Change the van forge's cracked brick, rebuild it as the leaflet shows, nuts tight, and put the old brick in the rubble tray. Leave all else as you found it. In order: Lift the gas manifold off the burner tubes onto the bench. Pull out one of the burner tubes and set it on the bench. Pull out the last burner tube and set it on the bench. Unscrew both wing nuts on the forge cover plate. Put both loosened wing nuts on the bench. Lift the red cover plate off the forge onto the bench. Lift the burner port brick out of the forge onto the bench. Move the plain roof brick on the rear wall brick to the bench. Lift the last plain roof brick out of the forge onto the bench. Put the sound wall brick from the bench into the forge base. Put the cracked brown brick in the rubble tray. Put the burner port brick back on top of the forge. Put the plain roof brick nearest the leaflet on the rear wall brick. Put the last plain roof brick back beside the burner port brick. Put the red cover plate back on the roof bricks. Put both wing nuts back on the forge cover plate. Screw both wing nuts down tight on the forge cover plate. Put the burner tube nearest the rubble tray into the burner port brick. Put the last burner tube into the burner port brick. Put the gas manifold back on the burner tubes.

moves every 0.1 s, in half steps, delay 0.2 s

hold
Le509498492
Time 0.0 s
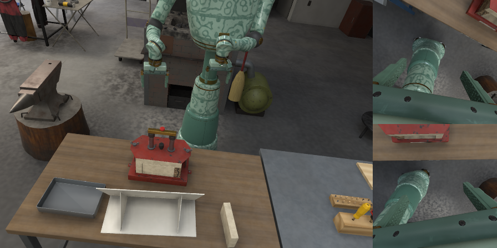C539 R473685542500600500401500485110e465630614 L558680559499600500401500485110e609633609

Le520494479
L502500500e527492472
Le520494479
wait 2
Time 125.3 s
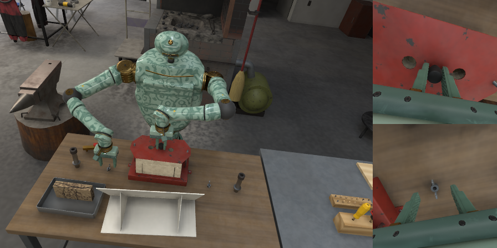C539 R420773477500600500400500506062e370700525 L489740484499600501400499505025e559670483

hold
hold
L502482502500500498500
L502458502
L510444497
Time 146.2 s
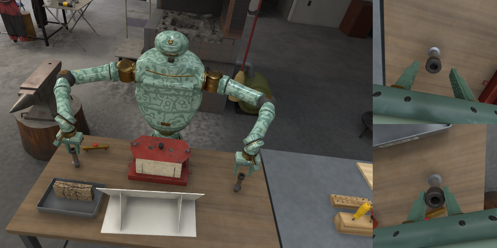C539 R378755478500600500400500506033e357687546 L591746455500600500400500506062e620681520

R524438503
R544418503
R564414506
R578416505
R585422507
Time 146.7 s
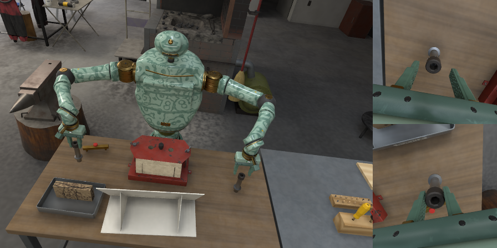C539 R384741479500600500400500506033e357684546 L591746455500600500400500506062e620681520

R591426507
R595434506
R597436506
R599438508
R601440510
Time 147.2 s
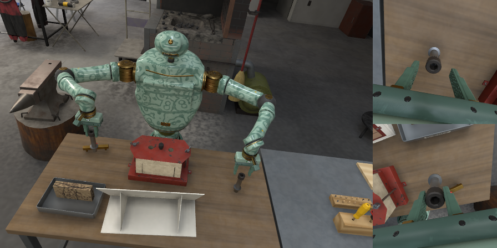C539 R407723480499600500400499506033e361678537 L591746455500600500400500506062e620681520

R603446510
R603450508
R607454508
R607456508
R609462510
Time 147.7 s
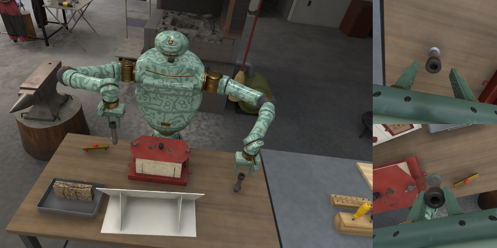C539 R433709482499600500400499506033e371667521 L591746455500600500400500506062e620681520

R609470510
R613482509
R611496507498498498500e585484451
R595520506e573506456
R572540506e558522464
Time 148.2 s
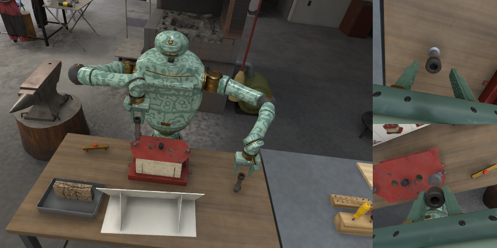C539 R462701484499600500400499506033e391655506 L591746455500600500400500506062e620681520

R544548503e537532474
R520544501500500498500
R506526502
R500508502
hold
